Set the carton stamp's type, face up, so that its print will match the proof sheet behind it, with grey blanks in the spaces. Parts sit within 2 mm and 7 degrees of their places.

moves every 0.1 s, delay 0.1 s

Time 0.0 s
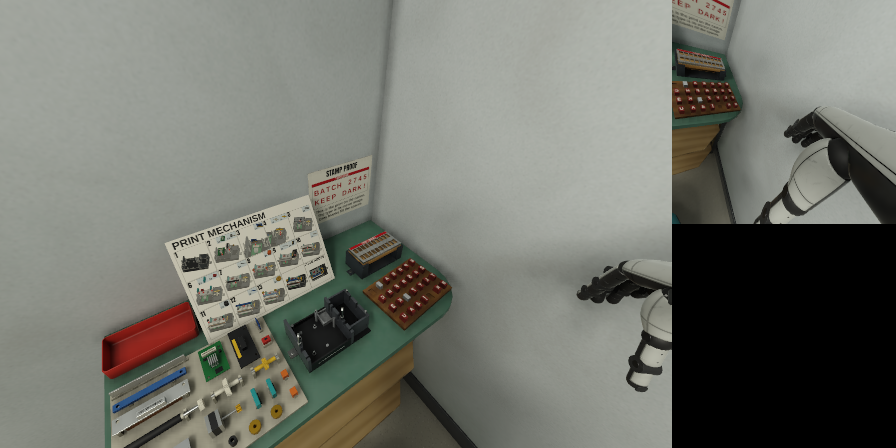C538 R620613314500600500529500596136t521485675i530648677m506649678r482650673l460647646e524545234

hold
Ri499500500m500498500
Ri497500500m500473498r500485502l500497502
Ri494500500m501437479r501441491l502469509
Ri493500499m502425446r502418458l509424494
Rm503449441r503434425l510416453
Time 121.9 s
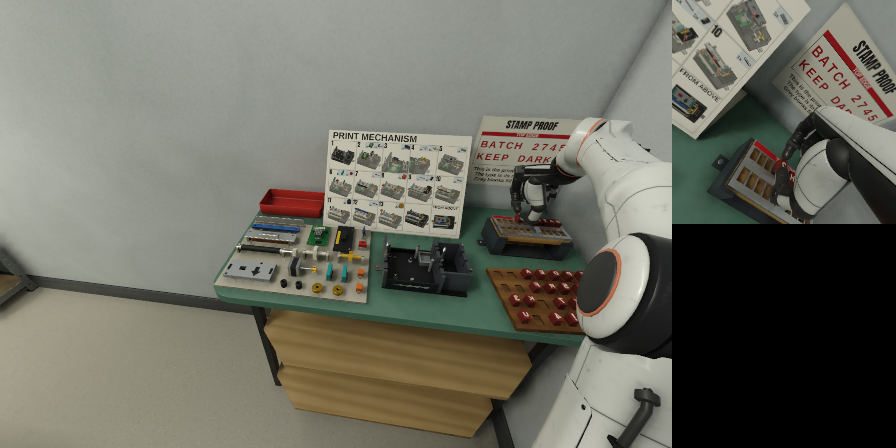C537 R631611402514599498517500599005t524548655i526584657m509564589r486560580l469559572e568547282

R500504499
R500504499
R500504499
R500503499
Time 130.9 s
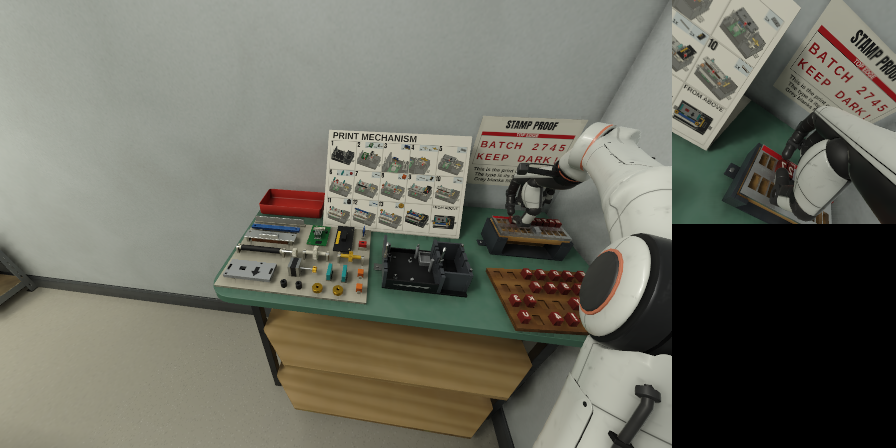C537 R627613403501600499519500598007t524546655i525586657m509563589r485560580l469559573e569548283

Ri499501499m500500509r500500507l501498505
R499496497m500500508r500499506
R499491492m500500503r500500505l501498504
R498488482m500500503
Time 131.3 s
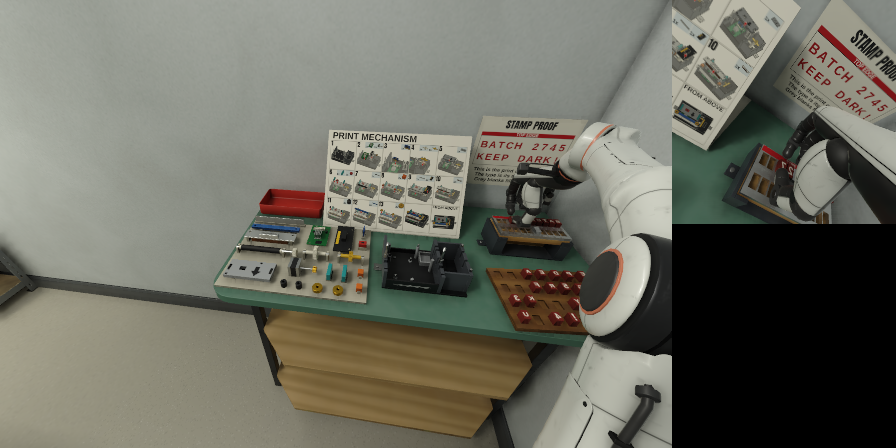C537 R627613402501600499519501598008t524546655i525588657m509562601r486559588l469557579e569548283

R496490467500498500500i500499500m499500503r500500503
R495496456l501501502
R496501451500498501500m500500502r500499502
R495506449499497501500l500501502
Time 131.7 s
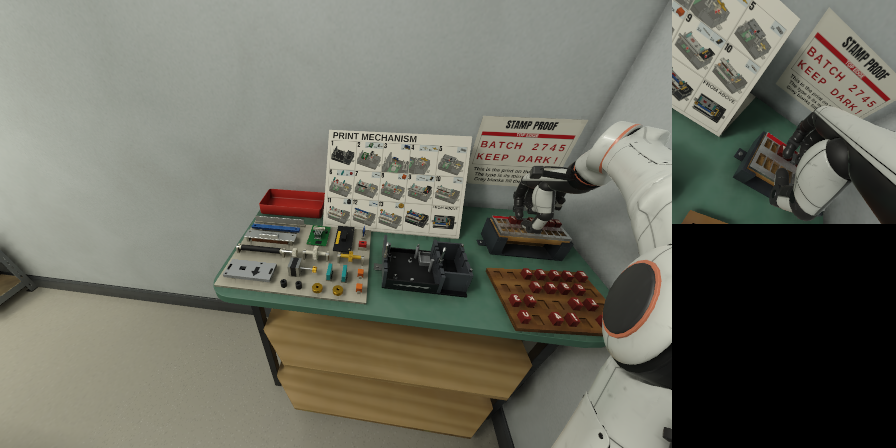C537 R625610389501600500517500598008t524546655i525588657m509562604r486558592l470555583e564542272

R495508449499497501500r500499501
R495509450499497501500
R495511449
R495513449498498501500
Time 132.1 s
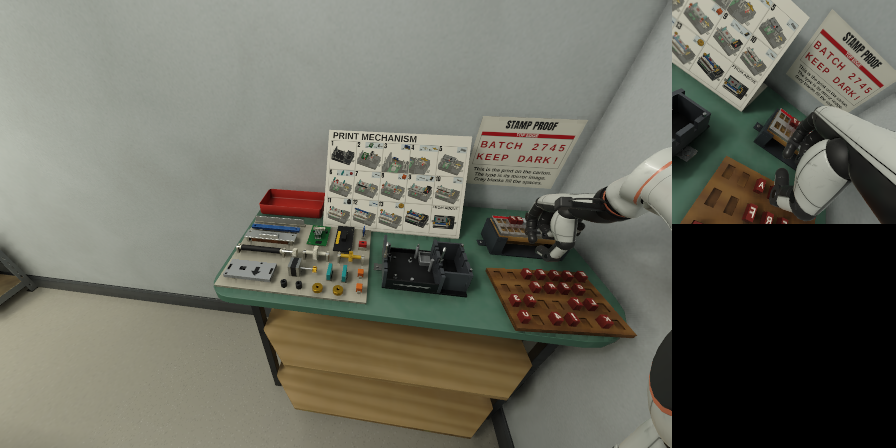C537 R623613368501600501513499599007t524546655i525588657m509562605r486557593l469556585e556538257

R495514450498497501500
R495515451499497501500
R495515454499498501500
R496514461498498501500
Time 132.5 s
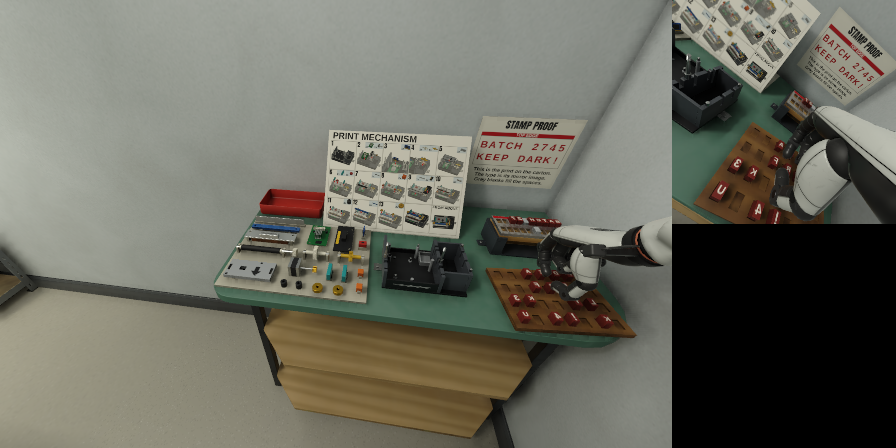C537 R620620346500600502510498600007t524546655i525588657m509562605r486557593l469556585e546536246

R497513472
R499510484
hold
R500501498499499500500
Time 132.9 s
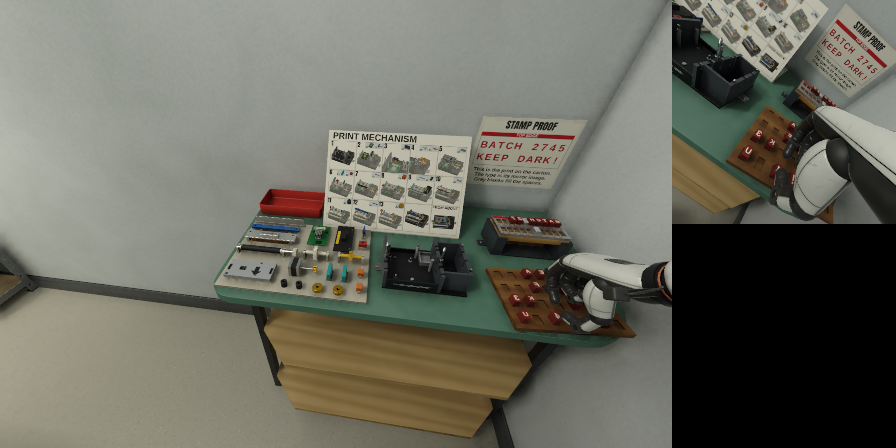C537 R619625334500600501508499600007t524546655i525588657m509562605r486557593l469556585e541536242

hold
hold
hold
R500503501
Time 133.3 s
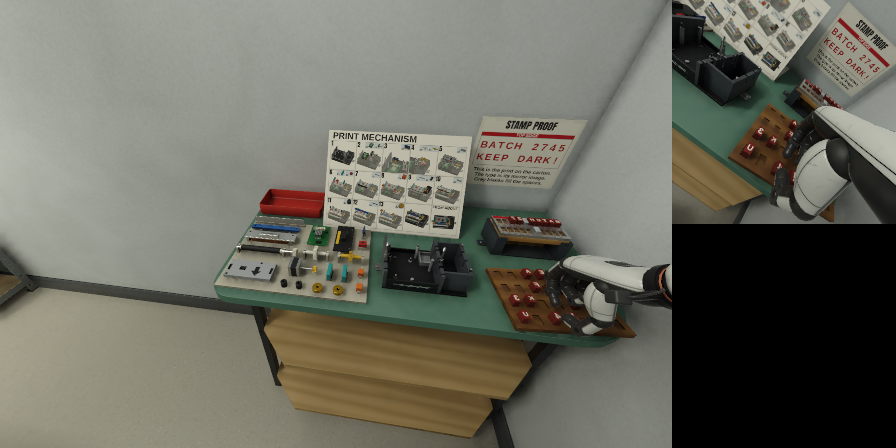C537 R619626334500600500507500600007t524546655i525588657m509562605r486557593l469556585e541536242

R500507501
R500507500
R500505500
hold
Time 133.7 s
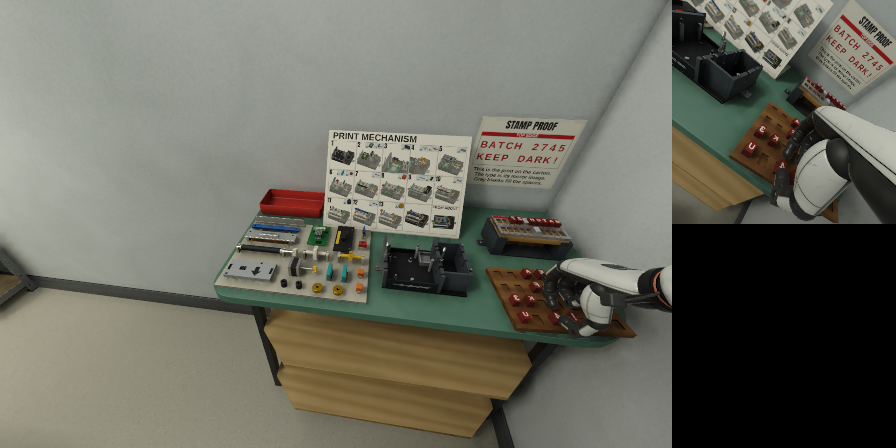C537 R619628334500600500507500600007t524546655i525588657m509562605r486557593l469556585e542536243

hold
hold
R500500499t501505500i501495500
hold
Rt500504500i500495500
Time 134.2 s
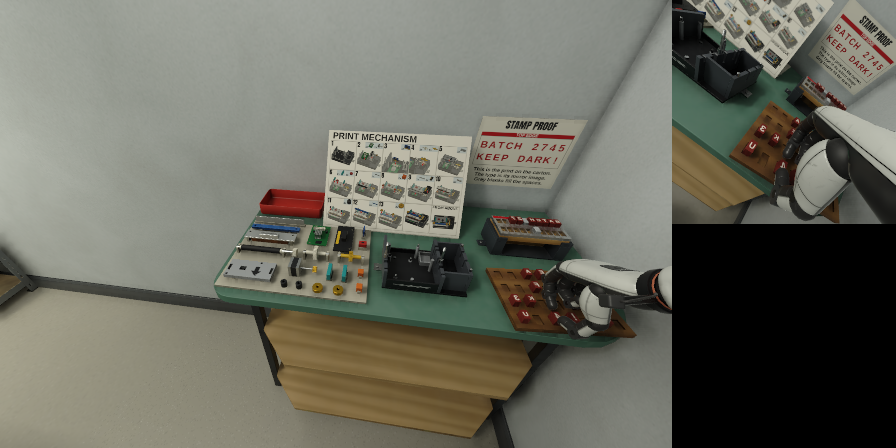C537 R619629334500600500507500600004t524548655i525585657m509562605r486557593l469556585e542536243

Rt500500499i500498499
Rt500502498i500496498m500500498r500500498l501500498
Rt501504497i501495497m500499495r500500496l501501496
R499495500r500500496
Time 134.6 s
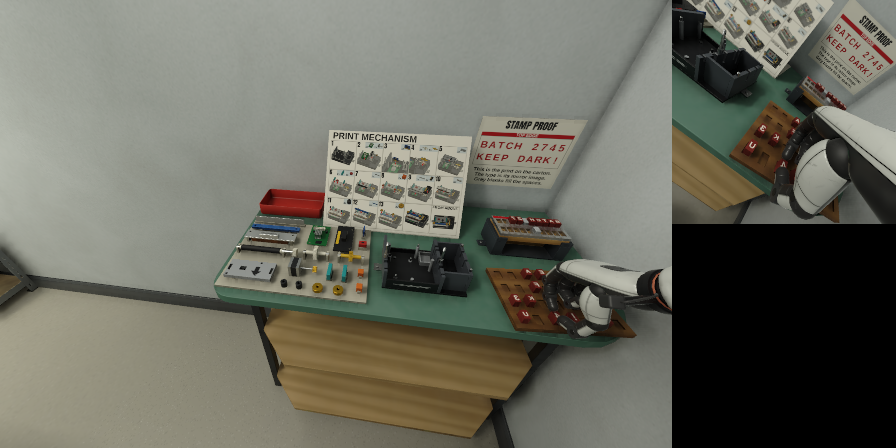C537 R619629334500600500507500600004t524548655i525584657m509562605r486557593l470556584e542536243

R500487501t501505498i501495498m500500495r500500496l501501496
R500475508m500500495r500500496l501501497
R501465518500501500500m500500496r500501496l501501497
R501463529m500500496r500501496l500501497
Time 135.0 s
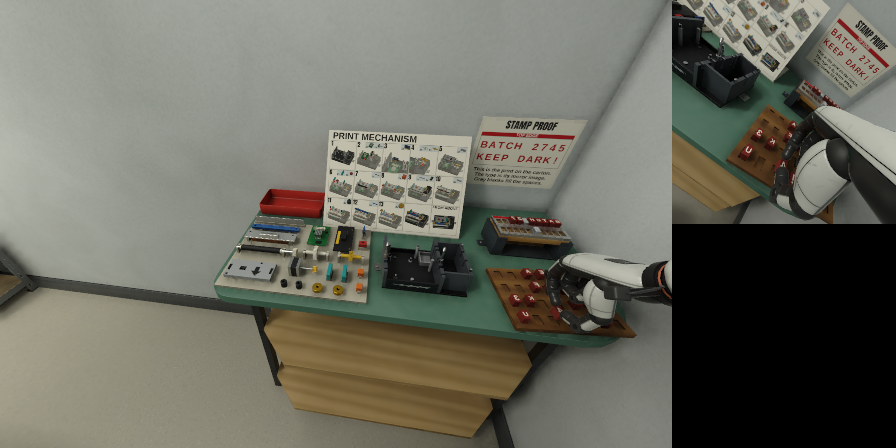C537 R619623335500600500507500600003t525548655i525584657m509561598r486557587l470557579e541536242

R501467540500501501500t500506498m500500496r500501496l500501497
R502474547m500500496r500501496l500501497
R502480551500502500500m500501497r499501497l500501497
R502485554
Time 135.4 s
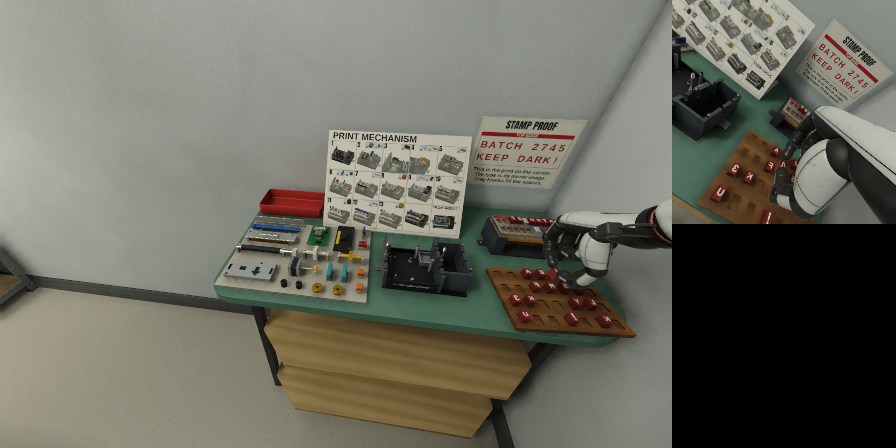C537 R620609351499600499509501600003t525548655i525584657m509561592r486558582l469559575e548536248

R501489555m500502498r499502498l500501498
R502493555502502499500
R502496554
R501500555502502499500
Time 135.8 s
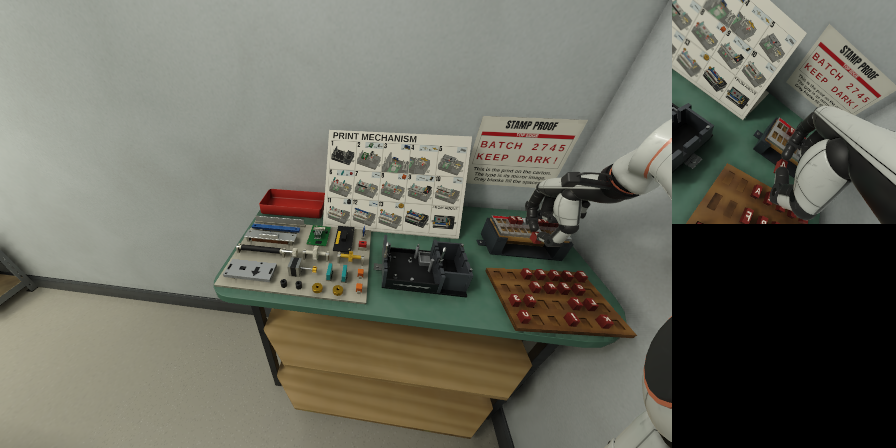C537 R621604375500600498512502599004t524548655i525584657m509563589r485560580l469560572e559539262

R502504554
R502508546502501499500
R502511535
R500513521
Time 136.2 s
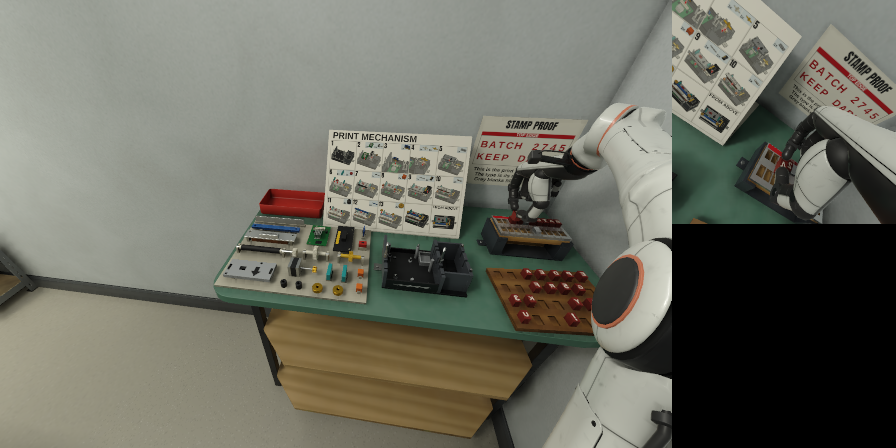C537 R622605397500600497514503599004t524548655i525584657m509564589r485560579l469560572e567546279

R501513507502501500500
R501509500
R500504499
R500500499
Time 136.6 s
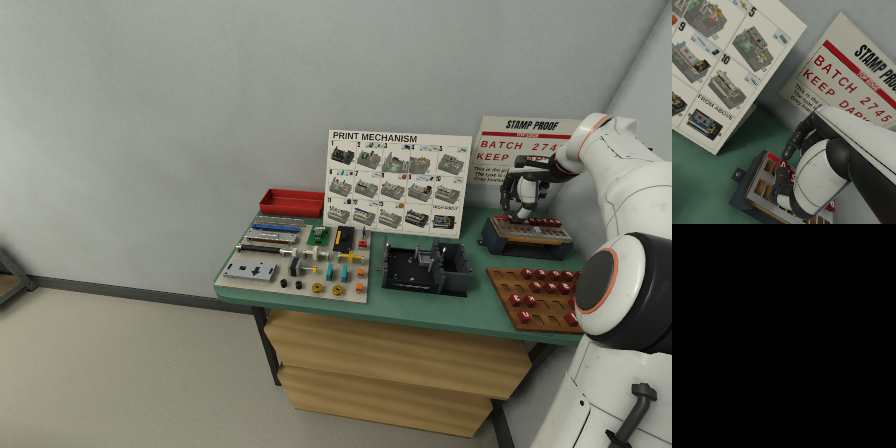C537 R622610403500600499515501599004t524548655i525584657m509564589r485560579l469560572e569548283

hold
hold
hold
R500500499
R500501498501501500500
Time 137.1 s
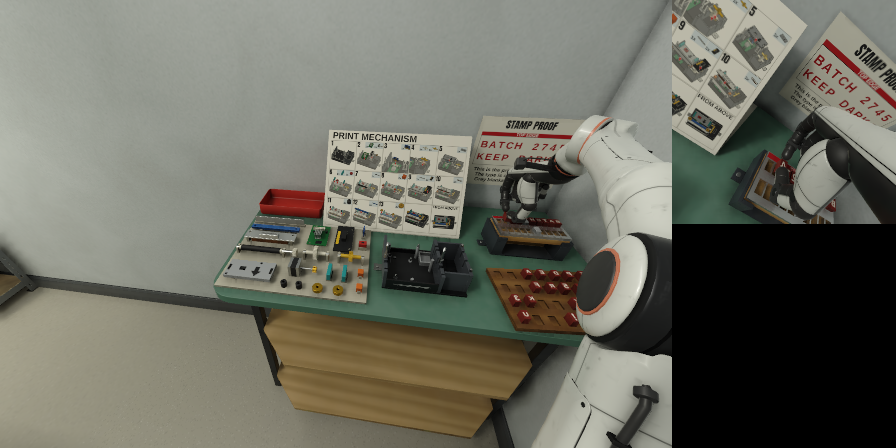C537 R623611403500600499515501599004t524548655i525584657m509564589r485560579l469560572e568548283

R500502498
R500502499500501500500
R500504499
R500505499
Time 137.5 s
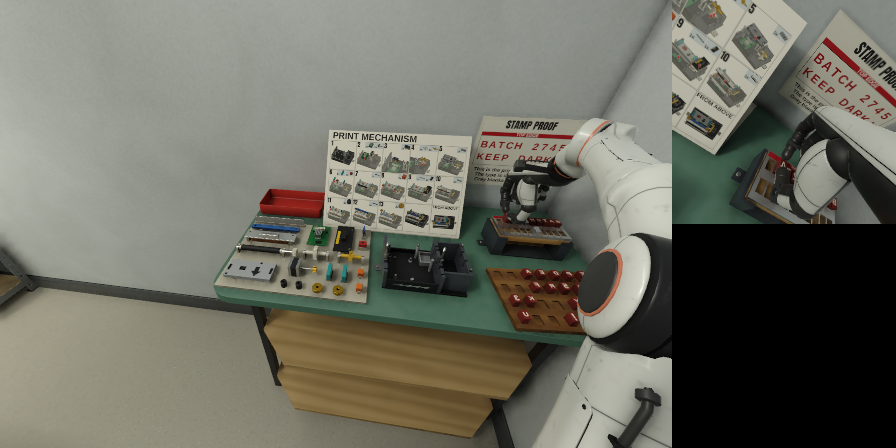C537 R623612403500600500516500599004t524548655i525584657m509564589r485560579l469560572e568548283

R500504499
hold
hold
hold
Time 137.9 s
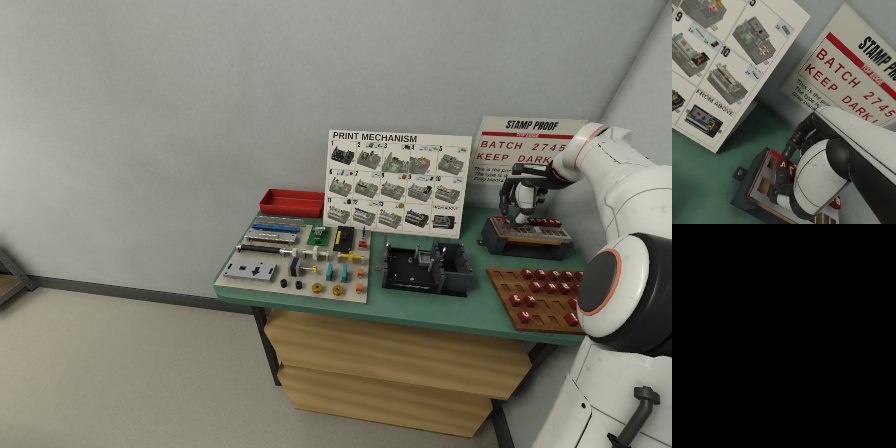C537 R623614403500600499516501599004t524548655i525584657m509564589r485560579l469560572e568548283

Rt500503499i500497499
Rt500501500i500499500
R499498499t500499500i500501500
Rt500498500i500502500
Rt500497500i500503500
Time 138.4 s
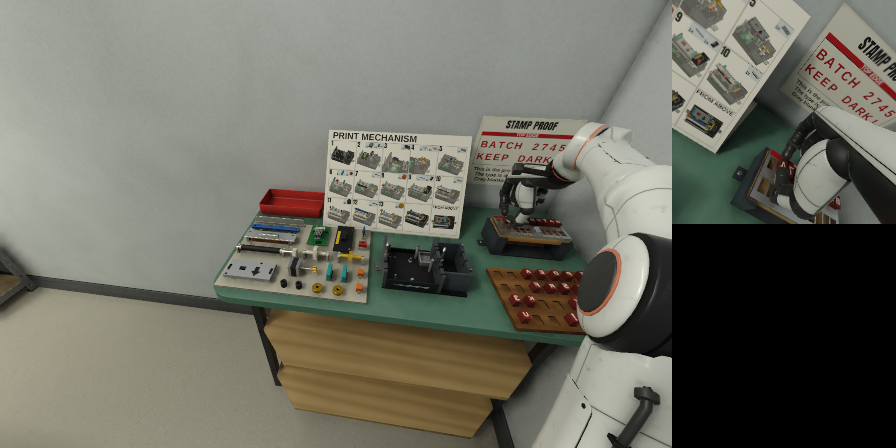C537 R623614403500600499516501599005t524548655i525584657m509564589r485560579l469560572e568548283

Rm500499507r500500504l501497504
Rt500499499i500501499m500497510r500498505l502495505
Rm500498510r500497510l500498505
R501496497m500500508r500499506l500499503
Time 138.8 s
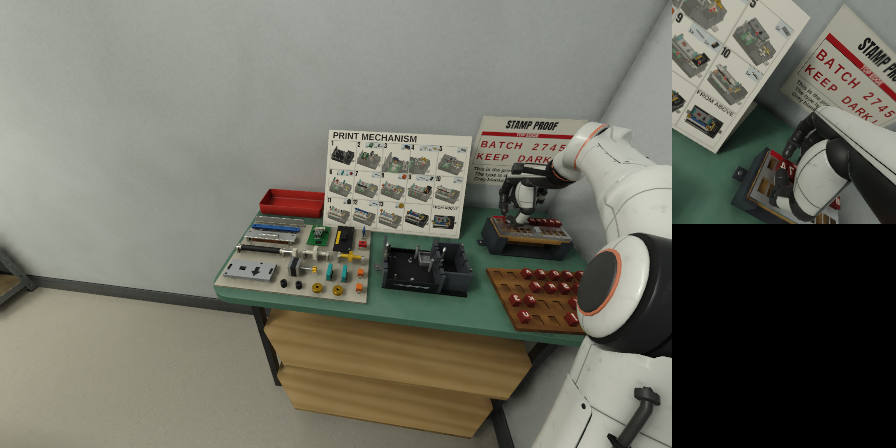C537 R623613403500600499516501599008t524545655i525587657m509562596r486559583l469557576e568548282

R502490491m500500503r500500505l501500502
R506487480500499500500m500501503r500500503l501500502
R511493464500498500500t500501500m499501503r500500503l501500502
R514502453500498500500r500500503l500500502
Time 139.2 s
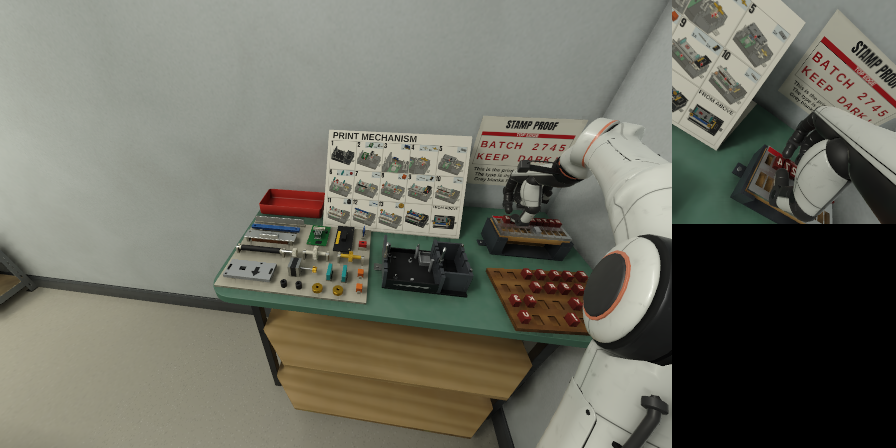C537 R624610399500600500516500599008t524545654i525588657m509561603r486558591l470556580e567546279

R515509448500498500500r500499502l500500502
R515514449500497501500l500500503
R515517449499497501500
R515519450499497501500l501500502
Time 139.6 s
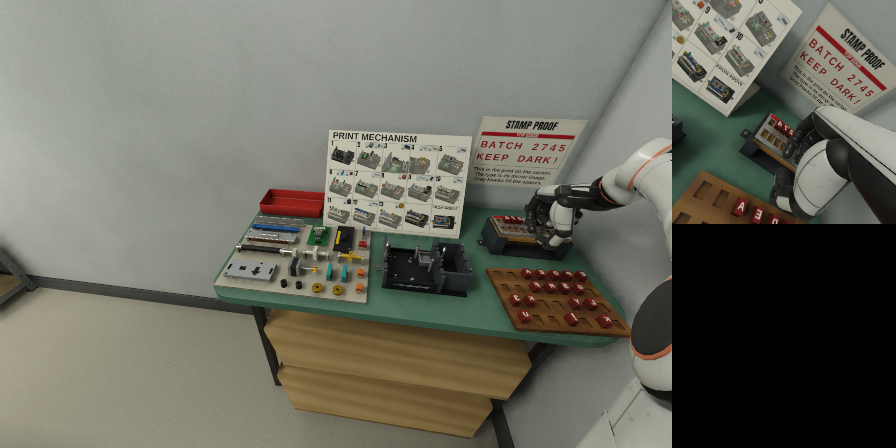C537 R630614378500600501512499599007t524546654i525588657m508562605r486557594l469556583e564541267

R514521451
R512521458498498500500
R508517471
R505512484
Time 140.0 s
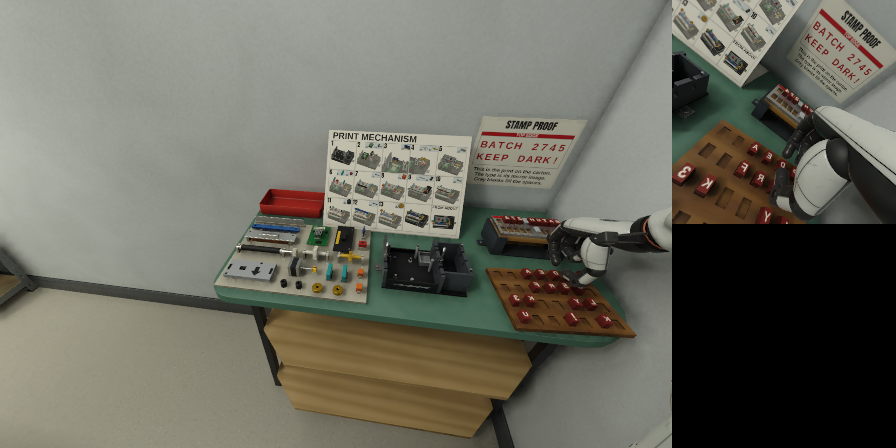C537 R635623358500600501508499600007t524546654i525588657m508562605r486557594l470556584e561539259

R502506493
R500501498
hold
hold
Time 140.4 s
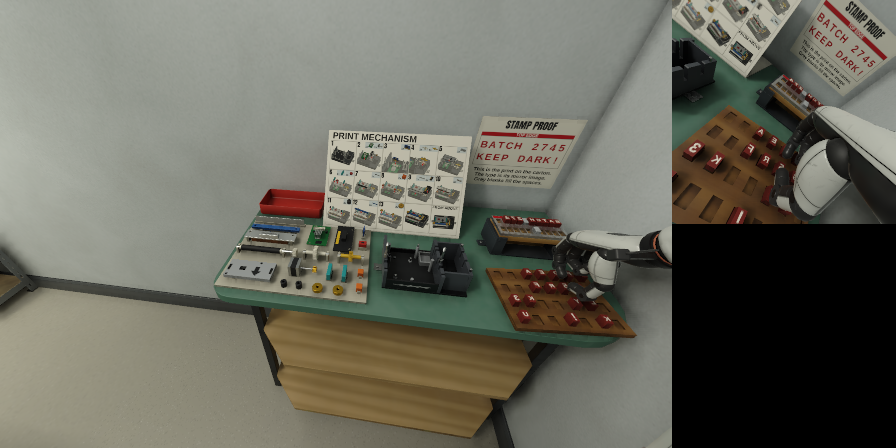C537 R637626354500600500508500600007t524546654i525588657m508562605r486557594l470556584e561539258

hold
R500502500
R500505500
R500507499
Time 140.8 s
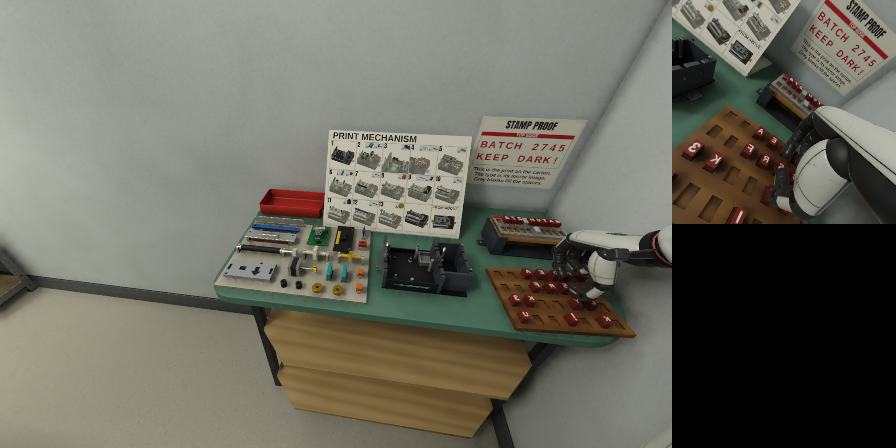C537 R637627354500600500508500600007t524546654i525588657m508562605r486557594l470556584e562539258

R500505499
R500502499
hold
hold
Rt500502500i500497500
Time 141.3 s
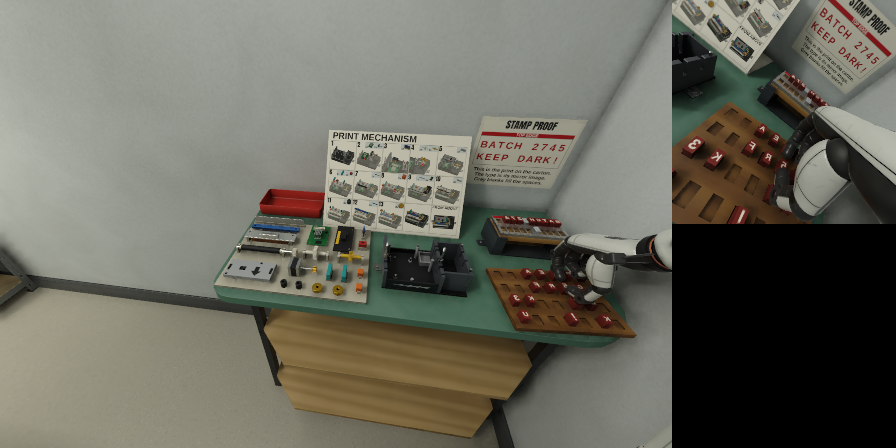C537 R637629354500600500508500600007t524546654i525588657m508562605r486557594l470556584e562539259

Rt500504500i500495500
Rt500504500i500495500
Rt500503501i500495500
R499500500t500500499i500498498
Rt501503498i501496497m500500496r500501496l500500497
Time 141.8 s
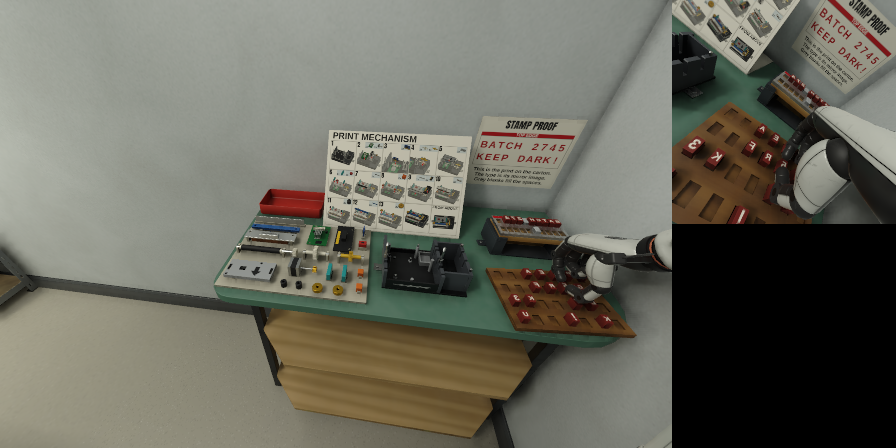C537 R637628354500600500508500600003t524548656i525585658m508562605r486557594l470556584e562539259

R499499500t501504497i501496497r500500496l501500496
R500491500i501495498m500500495r500500496l501501496
R499481502t500505498m500500495r500500496l501501496
R496468509m500500496r500500496
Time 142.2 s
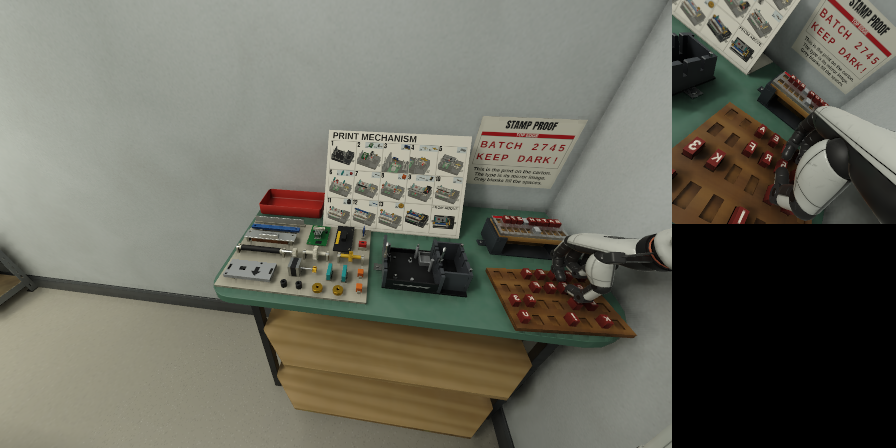C537 R637627354500600500508500600004t525548655i526584657m509562601r486557590l470556581e562539259

R492460517m500500496r500501496l500501497
R489459528500501500500m500500496r500501496l500501497
R486464537500502500500m500500496r500501496l500501497
R483472543500502500500m500500496r500501496l500501497
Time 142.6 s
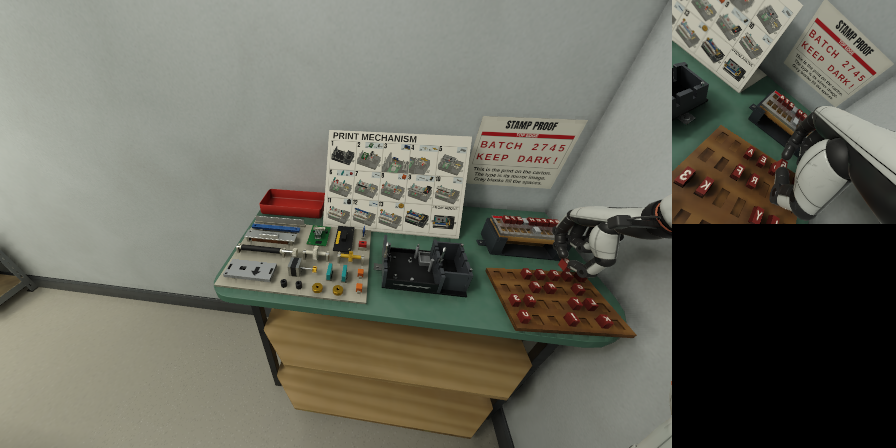C537 R634612362500600500509500600004t524548655i526584657m509562595r486558585l470558576e561539260

R481480546500502500500m500501496l500501497
R480486549501502500500r499502498l500501498
R480492549501502500500
R480500549501502500500m500501499r499502499
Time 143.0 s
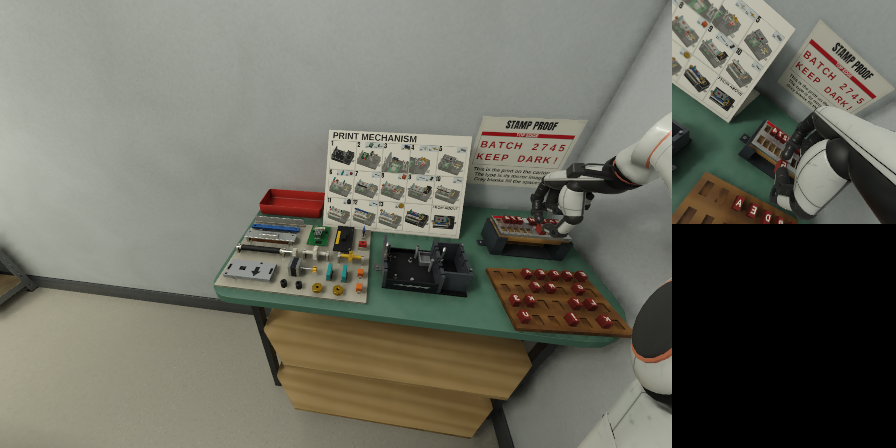C537 R627602382500600499512502599004t524548655i526584657m509563590r486559580l469559572e564541269

R481506547501502500500
R486513535
R491518522502501499500
R496517509
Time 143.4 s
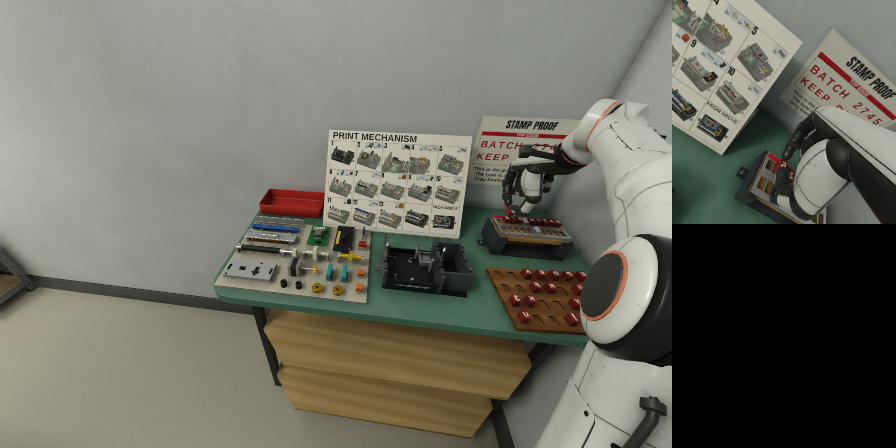C537 R619605401499600497515503599005t524548655i526584657m509564589r485560580l469559572e567547281

R499512501
R501507498
hold
hold
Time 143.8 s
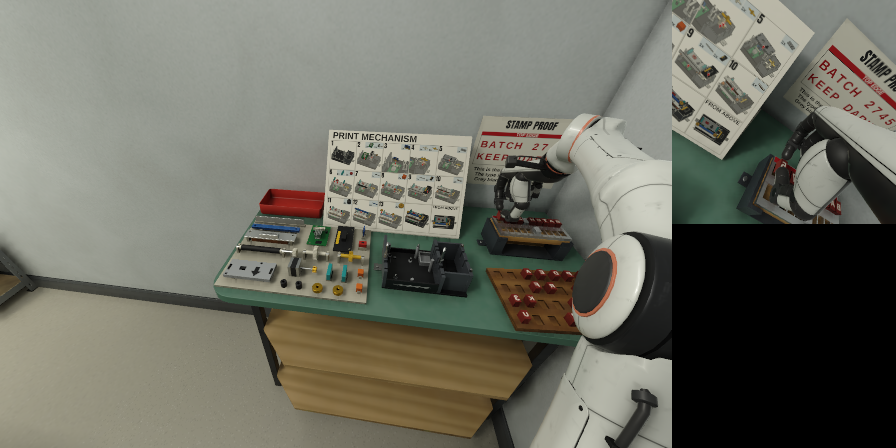C537 R618610404500600499515501599005t524548655i526584657m509564589r485560580l469559572e567547282

hold
R500499499
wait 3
R500501499500502500500
R500503499
R500503499
